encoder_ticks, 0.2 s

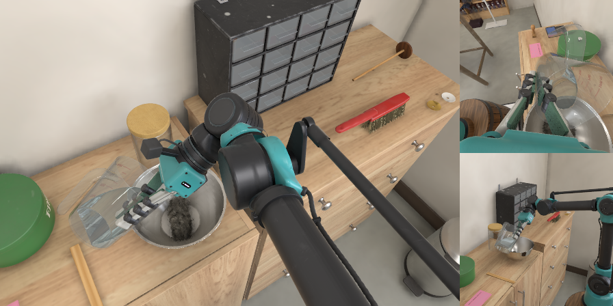R joints 14 5 106 54 97 104, 733 40 225, 7 81 -58, 93 -27 -27, 4. Camera 420 47 785, 48 -34 -81, -54 -84 4
2208,2107,3253,2663,3157,3228,4

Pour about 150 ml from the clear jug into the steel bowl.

2212,2107,3258,2673,3158,3222,0
